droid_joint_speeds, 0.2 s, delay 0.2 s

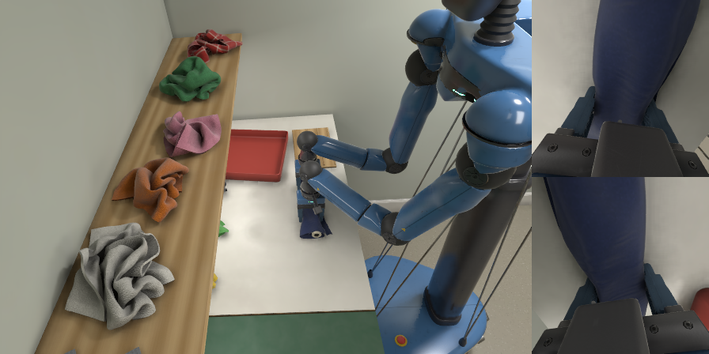R joints 7 0 111 0 -111 -96, 426 -256 778, 0 0 -100, 100 0 0, 61. L joints -42 18 87 0 -106 -48, 427 -93 777, 0 0 -100, -100 0 0, 63. Torso joints 619. Base. Camera 497 844 1855, 6 -73 -68, -100 -1 -8

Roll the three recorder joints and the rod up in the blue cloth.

[-0.03, -0.13, 0.24, 0.02, 0.18, 0.05, 0.39, -0.06, -0.11, 0.26, -0.21, 0.05, 0.01, 0.36, 0.000, 0.000, 0.000, 0.00]
